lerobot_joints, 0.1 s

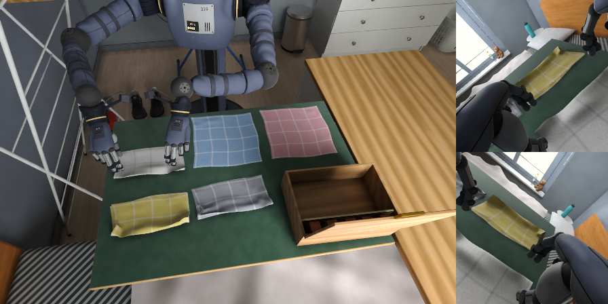R joints 80 40 -82 75 -108 43 -160, 715 -187 76, 13 14 -98, 92 34 17, 53, tips 15 13 125, 24 81 126, 6 81 126, -10 40 66, -21 39 60. L joints 71 13 -71 81 28 -77 68, 672 -11 76, 17 -8 -98, -99 -5 -16, 54, tips 15 -13 124, 24 -81 126, 6 -81 126, -10 -41 66, -21 -39 60. Torso joints 577. Base. Camera 1152 218 799, -57 -5 -82, -10 100 0
{"right_j1.pos": 79.7, "right_j2.pos": 40.3, "right_j3.pos": -81.6, "right_j4.pos": 75.4, "right_j5.pos": -107.5, "right_j6.pos": 43.1, "right_j7.pos": -160.2, "right_grip.pos": 56, "right_thumb_x.pos": 14.7, "right_thumb_y.pos": 12.9, "right_thumb_z.pos": 124.8, "right_index_x.pos": 23.6, "right_index_y.pos": 81.3, "right_index_z.pos": 125.7, "right_middle_x.pos": 6.1, "right_middle_y.pos": 81.4, "right_middle_z.pos": 125.6, "right_ring_x.pos": -9.7, "right_ring_y.pos": 39.9, "right_ring_z.pos": 66.4, "right_little_x.pos": -21.2, "right_little_y.pos": 39.1, "right_little_z.pos": 59.8, "left_j1.pos": 70.8, "left_j2.pos": 12.6, "left_j3.pos": -70.6, "left_j4.pos": 81.0, "left_j5.pos": 28.4, "left_j6.pos": -77.2, "left_j7.pos": 67.7, "left_grip.pos": 56, "left_thumb_x.pos": 14.7, "left_thumb_y.pos": -12.7, "left_thumb_z.pos": 124.4, "left_index_x.pos": 23.7, "left_index_y.pos": -81.5, "left_index_z.pos": 125.6, "left_middle_x.pos": 6.0, "left_middle_y.pos": -81.2, "left_middle_z.pos": 125.6, "left_ring_x.pos": -10.0, "left_ring_y.pos": -40.6, "left_ring_z.pos": 66.2, "left_little_x.pos": -21.0, "left_little_y.pos": -39.2, "left_little_z.pos": 59.5, "t1.pos": 576.8, "forward.pos": 0.0, "left.pos": 0.0, "turn_left.pos": 0.0}

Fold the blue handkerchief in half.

{"right_j1.pos": 82.0, "right_j2.pos": 41.7, "right_j3.pos": -81.5, "right_j4.pos": 78.9, "right_j5.pos": -106.3, "right_j6.pos": 48.1, "right_j7.pos": -158.3, "right_grip.pos": 70, "right_thumb_x.pos": 14.7, "right_thumb_y.pos": 5.7, "right_thumb_z.pos": 124.5, "right_index_x.pos": 23.6, "right_index_y.pos": 87.9, "right_index_z.pos": 125.5, "right_middle_x.pos": 6.1, "right_middle_y.pos": 88.2, "right_middle_z.pos": 125.5, "right_ring_x.pos": -9.7, "right_ring_y.pos": 39.8, "right_ring_z.pos": 66.4, "right_little_x.pos": -20.7, "right_little_y.pos": 39.2, "right_little_z.pos": 59.2, "left_j1.pos": 71.8, "left_j2.pos": 13.6, "left_j3.pos": -68.8, "left_j4.pos": 84.7, "left_j5.pos": 31.0, "left_j6.pos": -82.4, "left_j7.pos": 68.1, "left_grip.pos": 69, "left_thumb_x.pos": 14.7, "left_thumb_y.pos": -6.1, "left_thumb_z.pos": 124.3, "left_index_x.pos": 23.7, "left_index_y.pos": -88.1, "left_index_z.pos": 125.5, "left_middle_x.pos": 5.9, "left_middle_y.pos": -87.8, "left_middle_z.pos": 125.5, "left_ring_x.pos": -10.0, "left_ring_y.pos": -40.7, "left_ring_z.pos": 65.5, "left_little_x.pos": -20.6, "left_little_y.pos": -39.2, "left_little_z.pos": 59.5, "t1.pos": 576.9, "forward.pos": 0.0, "left.pos": 0.0, "turn_left.pos": 0.0}
